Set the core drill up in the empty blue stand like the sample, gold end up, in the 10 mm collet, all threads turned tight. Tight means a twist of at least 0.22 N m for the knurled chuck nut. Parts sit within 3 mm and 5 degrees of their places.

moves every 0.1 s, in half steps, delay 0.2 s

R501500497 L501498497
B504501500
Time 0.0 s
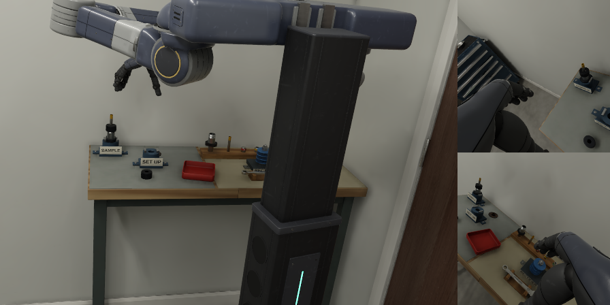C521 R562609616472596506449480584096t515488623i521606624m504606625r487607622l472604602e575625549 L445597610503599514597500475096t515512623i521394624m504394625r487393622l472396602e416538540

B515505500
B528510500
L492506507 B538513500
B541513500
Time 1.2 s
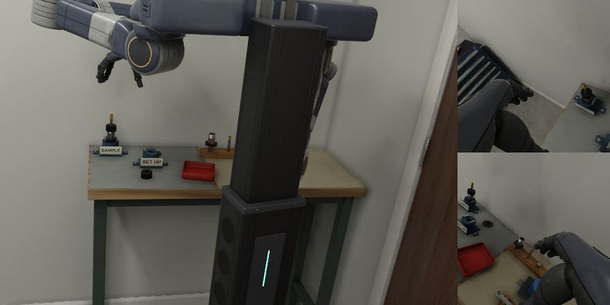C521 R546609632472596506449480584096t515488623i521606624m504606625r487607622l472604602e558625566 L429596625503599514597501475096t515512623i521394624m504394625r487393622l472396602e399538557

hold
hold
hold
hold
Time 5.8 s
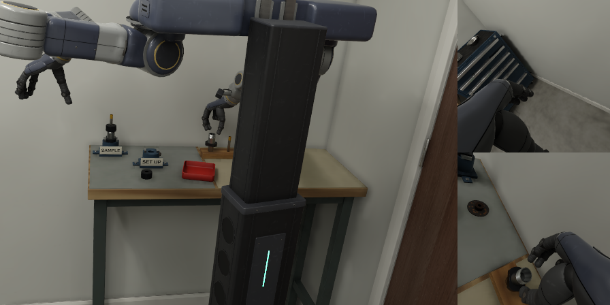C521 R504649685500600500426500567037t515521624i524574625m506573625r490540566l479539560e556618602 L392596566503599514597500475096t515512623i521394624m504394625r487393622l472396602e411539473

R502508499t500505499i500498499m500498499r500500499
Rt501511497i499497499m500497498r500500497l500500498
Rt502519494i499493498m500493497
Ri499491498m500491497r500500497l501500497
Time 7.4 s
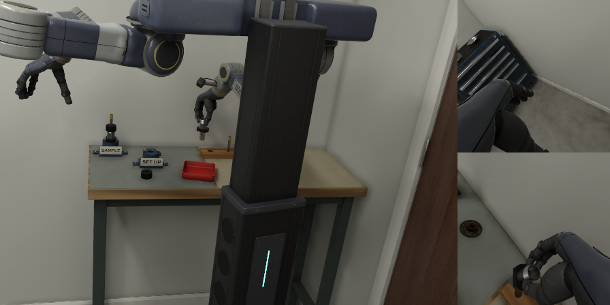C521 R493638678500600500446500584019t515531624i524565625m506565624r491541557l479540552e551619600 L392596566503599514597500475096t515512623i521394624m504394625r487393622l472396602e412539473

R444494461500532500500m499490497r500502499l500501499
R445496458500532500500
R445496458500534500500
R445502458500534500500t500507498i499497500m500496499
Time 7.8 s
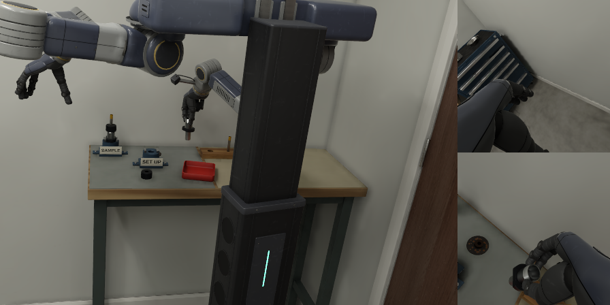C521 R480636669500600500469500595018t516531624i524564625m506565625r490542556l478542551e545618600 L392596566503599514597500475096t515512623i521394624m504394625r487393622l472396602e411539473

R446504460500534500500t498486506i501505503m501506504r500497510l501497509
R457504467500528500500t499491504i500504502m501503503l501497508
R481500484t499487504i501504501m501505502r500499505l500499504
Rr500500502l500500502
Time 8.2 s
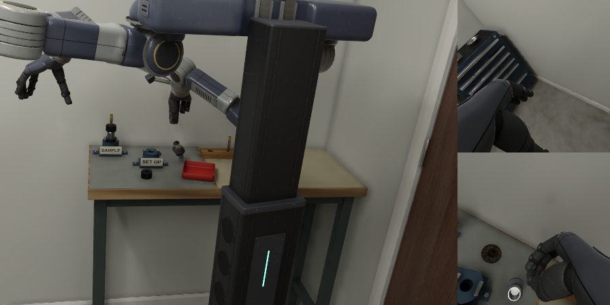C521 R467637660501600500494500600000t516545620i523558624m506556623r490542558l478541552e534614600 L392597566503599514597500475096t515512623i521394624m504394625r487393622l472396602e411539473

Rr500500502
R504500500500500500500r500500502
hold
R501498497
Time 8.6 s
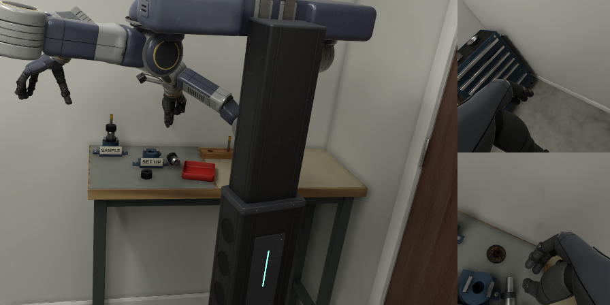C521 R464637658501600500500500600014t515533624i524562625m507561625r490540565l479539559e532613600 L392596566503599514597500475096t515512623i521394624m504394625r487393622l472396602e411539473

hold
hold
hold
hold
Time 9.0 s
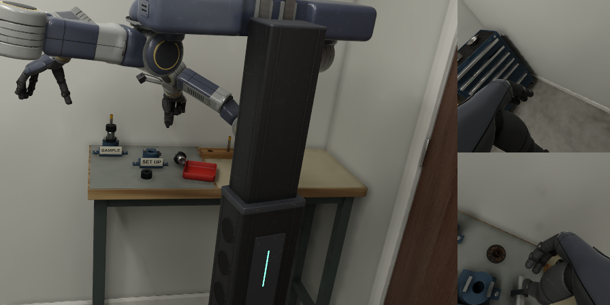C521 R464637658501600500500500600014t515532624i524562625m507561625r490540566l479539559e531613600 L392597566503599514597500475096t515512623i521394624m504394625r487393622l472396602e411539473

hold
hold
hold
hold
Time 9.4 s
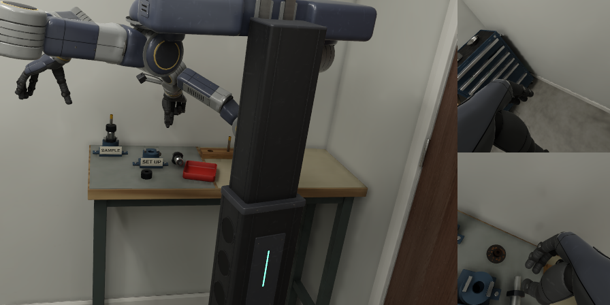C521 R464637658501600500500500600014t515532624i524562625m507561625r490540566l479539559e532613600 L392596566503599514597500475096t515512623i521394624m504394625r487393622l472396602e411539473

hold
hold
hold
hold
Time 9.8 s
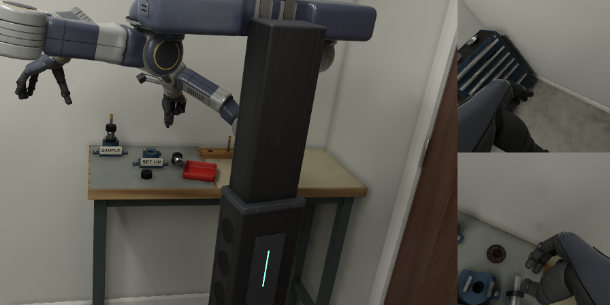C521 R464637658501600500500500600014t515532624i524562625m507561625r490540566l479539559e532613600 L392597566503599514597500475096t515512623i521394624m504394625r487393622l472396602e411539473

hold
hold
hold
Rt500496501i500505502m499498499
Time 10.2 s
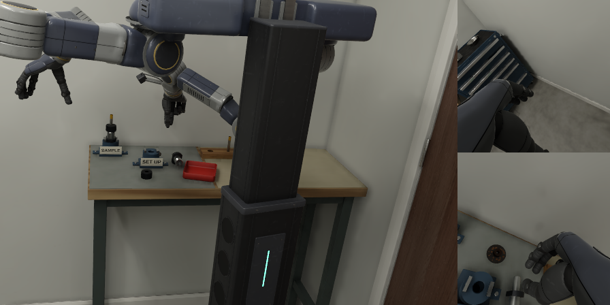C521 R464637658501600500500500600014t515532624i524562625m507561625r490540566l479539559e532613600 L392597566503599514597500475096t515512623i521394624m504394625r487393622l472396602e411539473

Rt499484503i498518504m498488488
Rt500472502i495532502m499480468
Rt500463498i492536497m500486458
Rt501471496i494525495m501495468
Ri496512496m501500484
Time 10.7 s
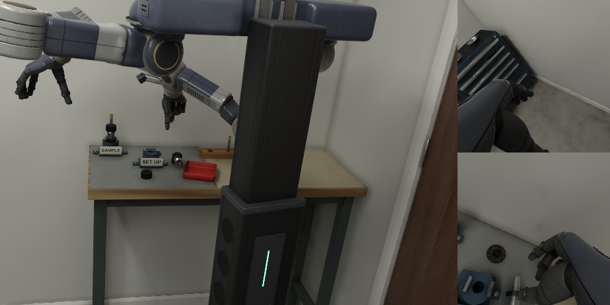C521 R464637658501600500500500600039t515511627i521587629m505543601r490540566l479539559e532613600 L392597566503599514597500475096t515512623i521394624m504394625r487393622l472396602e411539473

Rt500493498
Rm500501496
hold
hold
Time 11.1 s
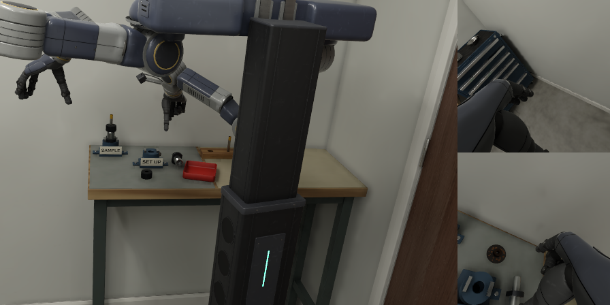C521 R464637658501600500500500600069t515488623i515603625m506542577r490540566l479539559e532613600 L392597566503599514597500475096t515512623i521394624m504394625r487393622l472396602e411539473

R505492497505486497500t500512501i500492500
R509486492510472494500t500517501i500488500
R513486490512466493500t500515501i500488500
R516490488511466491500t500512500i500488500
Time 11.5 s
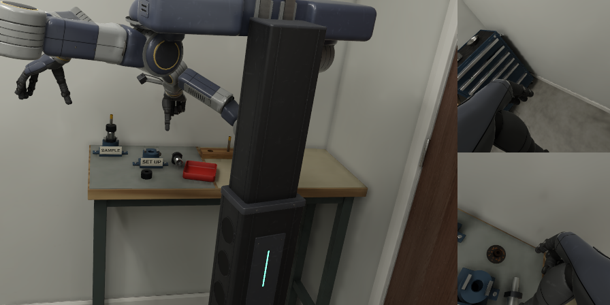C521 R464636657502600503493497600061t515495624i515597626m506543575r490540566l479539559e532613600 L392597566504599514597500475096t515512623i521394624m504394625r487393622l472396602e411539473

R518494487511466491500t500514500i500487500
R518496487512466493500t500513500i500487500
R518498487512466493500t500501500i500497500
R519498484512466493500t500505500i500495500m500500499r500500499
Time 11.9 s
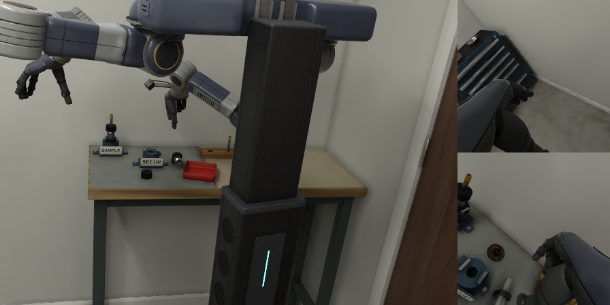C521 R468634655507599513466490594034t515513624i515581625m506543575r490540566l479539559e539617597 L392596566503599514597500475096t515512623i521394624m504394625r487393622l472396602e411539473

R519500484511468491500t500501500i500497500r500500501
R518502487509468492500t500503500i500496500r500500501
R518506487510466494500
R517510490512466493500t501509499i501491499m500500499r500500498l500500499
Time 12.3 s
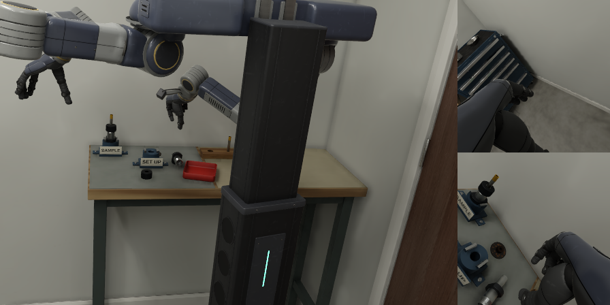C521 R471634653509597524443485581027t515517624i515575625m506543574r490540566l479539559e547621592 L392596566503599514597500475096t515512623i521394624m504394625r487393622l472396602e411539473

R515512491511466491500t500503500i499499500m500500501r500500499l500500501
R514514489511466491500t500506499i500494499m500501500l501500500
R513516490512468493500t499498500i499504500m500500501r500500501l500500501
R510518494512468493500t500498500
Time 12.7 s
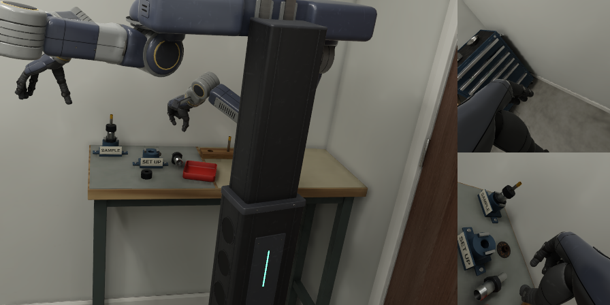C521 R474636651507594534423483561020t515522624i515571625m506543574r490540565l479539559e554623586 L392596566503599514597500475096t515512623i521394624m504394625r487393622l472396602e411539473

R509518495512466493500
R509518495511466491500
R509518495511466491500
R509520495512466493500
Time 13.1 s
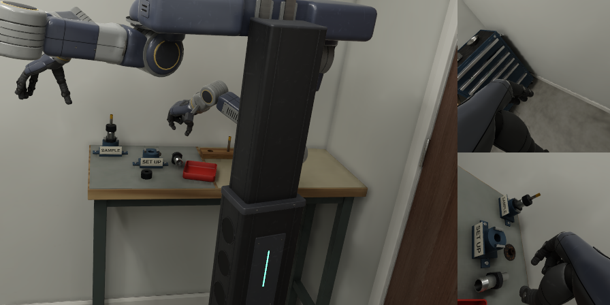C521 R476640650502590544409484538023t515521624i515573625m506543574r490540566l478539560e559625579 L392597566503599514597500475096t515512623i521394624m504394625r487393622l472396602e411539473

R509520495512466493500
R507518496511466491500
R505518497511466491500
R506520499512466493500
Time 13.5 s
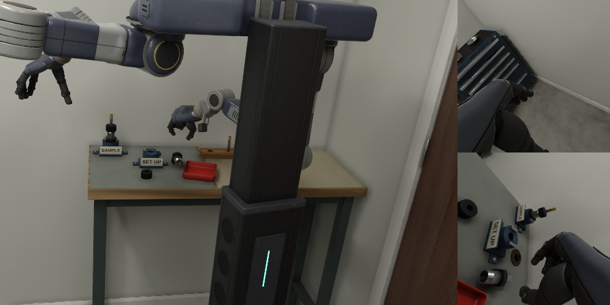C521 R477644649495586551401488512023t515521624i515574625m506543574r490540566l478539560e561625575 L392596566503599514597500475096t515512623i521394624m504394625r487393622l472396602e411539473

R506520499512466493500
R505520497511466491500
R505520497511466491500
R504516500510468494500
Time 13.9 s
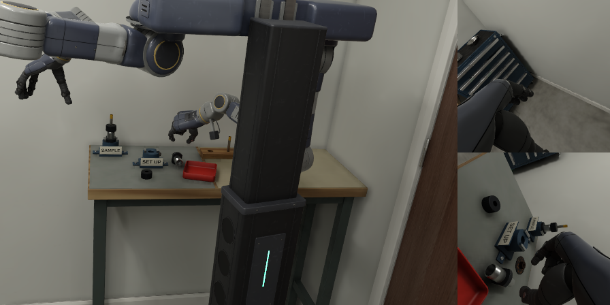C521 R477649649487581556401494485023t515521624i515574625m506543574r490540566l478539560e562625574 L392597566503599514597500475096t515512623i521394624m504394625r487393622l472396602e411539473

R503510501507480496500
hold
R503500498
hold
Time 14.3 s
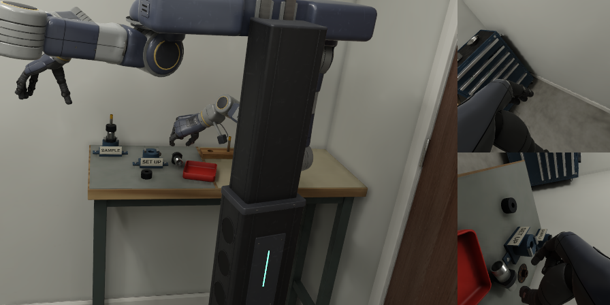C521 R477652649479579558406500467023t515521624i515574625m506543574r490540566l478539560e561625575 L392597566503599514597500475096t515512623i521394624m504394625r487393622l472396602e411539473

hold
hold
R500520504
R500540507
R499548510500500500500
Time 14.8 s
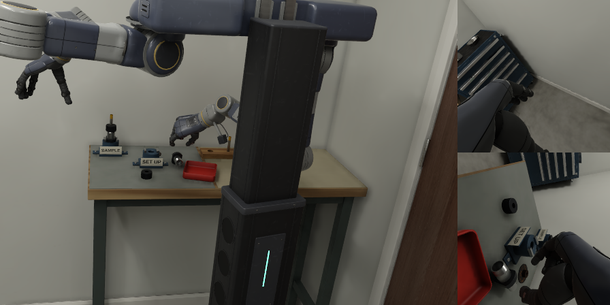C521 R477652649479579558406500467023t515521624i515574625m506543574r490540566l478539560e561625575 L392596566503599514597500475096t515512623i521394624m504394625r487393622l472396602e411539473

R499548510
R500540507
R499530505
R500522504
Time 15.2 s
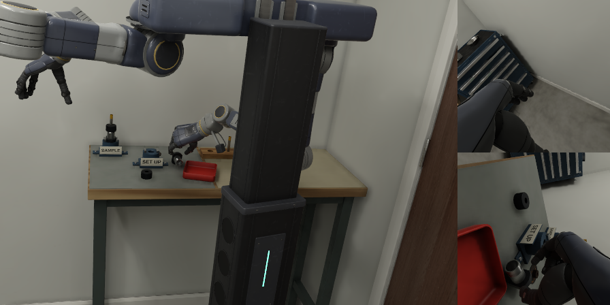C521 R476662651480579558406500467023t515521624i515574625m506543574r490540566l478539560e561625576 L392597566503599514597500475096t515512623i521394624m504394625r487393622l472396602e411539473

R502514503
R502508503
hold
hold
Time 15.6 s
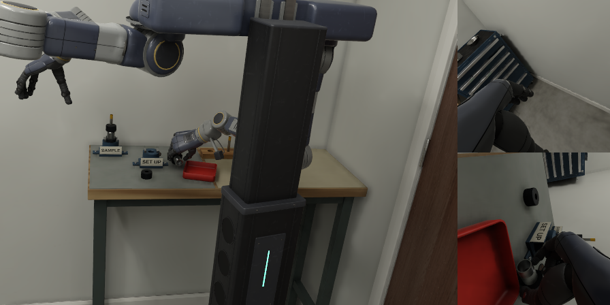C521 R476667652480579558406500467023t514521624i515574625m506543574r490540566l478539560e561625577 L392596566503599514597500475096t515512623i521394624m504394625r487393622l472396602e411539473

hold
Rt501505500i500496500
hold
hold
Rt500503500i500496500
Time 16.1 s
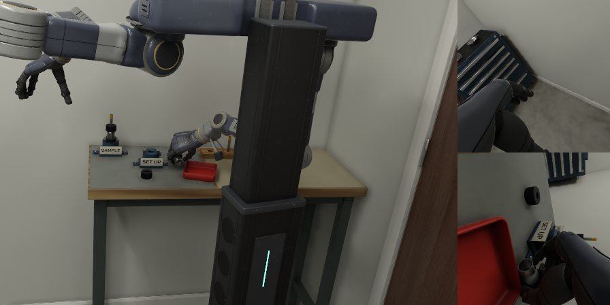C521 R476668653480579558406500467020t515523624i515572625m506543574r490540566l478539560e561625577 L392597566503599514597500475096t515512623i521394624m504394625r487393622l472396602e411539473

Rt500503500
Ri500496500
Rt500503500i500496500
R503498498t500503500i500498500
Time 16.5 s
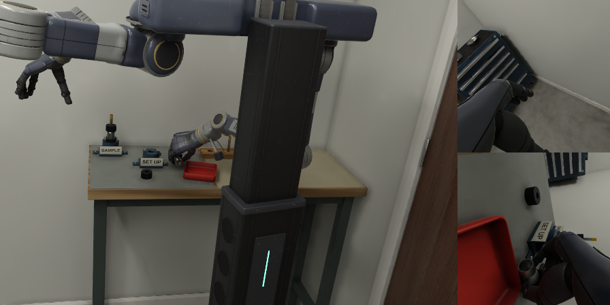C521 R476668653480579558406500467014t515527624i515568625m506543574r490540566l478539560e561625577 L392597566503599514597500475096t515512623i521394624m504394625r487393622l472396602e411539473

Rt500499500i500499500
Rt501508498i501491498m500500499r500500499l501500499
Rt502517495i503481494m500500497r500500497l501500497
Rt503524492i504475491
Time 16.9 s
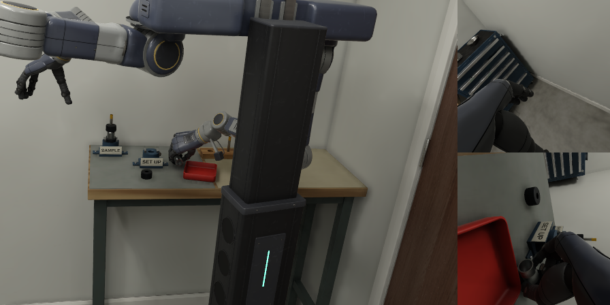C521 R476668652480579558406500467013t515528624i515568626m506543574r490540566l478539560e561625577 L392597566503599514597500475096t515512623i521394624m504394625r487393622l472396602e411539473

Rm500500497r500500497l501500497
Rt502524491m500500497r500500497l501500497
Rm500500497r500500497
Rm500500497r500500497l500500498
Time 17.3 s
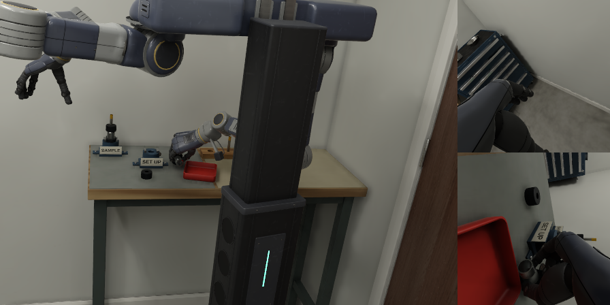C521 R476668652480579558406500467010t515529624i517565625m506543570r490540563l479539556e561625577 L392596566503599514597500475096t515512623i521394624m504394625r487393622l472396602e411539473

Rm500500497r500500497l500500498
R502496499
R502490499t503524492m500500497r500501498l500501498
R500482500492502498500
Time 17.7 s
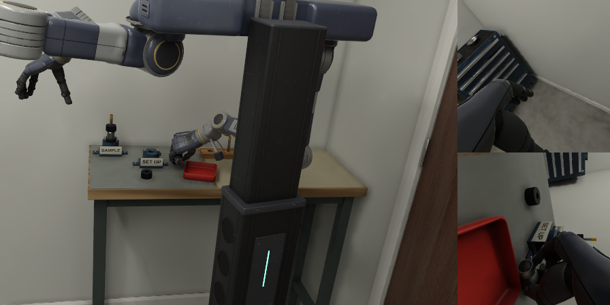C521 R476668652480579558406500467009t515530624i517565625m506543567r491540559l479539553e561625577 L392596566503599514597500475096t515512623i521394624m504394625r487393622l472396602e411539473

R498474501480506493500
R499474498472508491500m500501498r499501499l500501499
R500478496469510491500
R498482492469510491500
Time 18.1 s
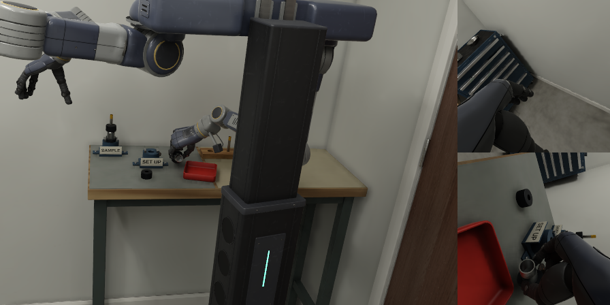C521 R475664652484585550405500470009t516530624i517565625m506543564r491541557l479540552e560625580 L392596566503599514597500475096t515512623i521394624m504394625r487393622l472396602e411539473

R497484490467510492500t502524491m500501500r500501499l500501499
R496484489467510492500
R496486486467508492500
R495488484468508493500
